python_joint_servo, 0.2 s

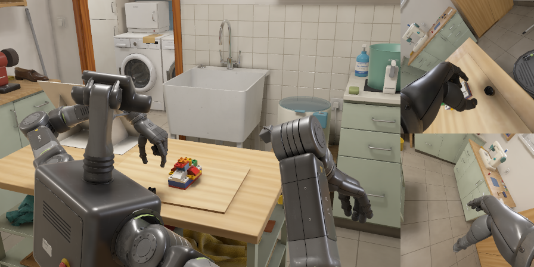R joints 145 89 -77 122 95 -111 43, 329 -406 233, 0 0 -100, 98 -20 0, 96, tips 15 -12 123, 21 106 124, 4 106 125, -13 107 122, -28 104 102. L joints 125 81 -90 123 121 -73 -23, 372 253 118, 1 0 -100, -37 93 0, 33, tips 15 -13 124, 15 -78 125, 6 -43 74, -10 -40 66, -22 -39 60. Torso joints 167. Base. Camera -296 -776 687, 60 71 -36, 76 -65 -3
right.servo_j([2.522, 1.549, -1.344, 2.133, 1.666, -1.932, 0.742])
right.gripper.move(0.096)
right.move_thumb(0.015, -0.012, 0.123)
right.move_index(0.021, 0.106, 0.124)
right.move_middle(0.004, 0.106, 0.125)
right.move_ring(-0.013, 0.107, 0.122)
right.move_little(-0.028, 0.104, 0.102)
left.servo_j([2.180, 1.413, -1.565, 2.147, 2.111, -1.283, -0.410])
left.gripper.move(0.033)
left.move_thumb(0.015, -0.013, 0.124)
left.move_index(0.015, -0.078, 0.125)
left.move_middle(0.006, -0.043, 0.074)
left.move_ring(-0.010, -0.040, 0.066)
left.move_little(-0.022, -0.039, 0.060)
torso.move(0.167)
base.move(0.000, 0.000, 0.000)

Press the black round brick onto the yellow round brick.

left.servo_j([2.127, 1.466, -1.584, 2.234, 2.077, -1.230, -0.414])
left.gripper.move(0.029)
left.move_thumb(0.015, -0.014, 0.124)
left.move_index(0.015, -0.074, 0.125)
left.move_little(-0.021, -0.039, 0.059)
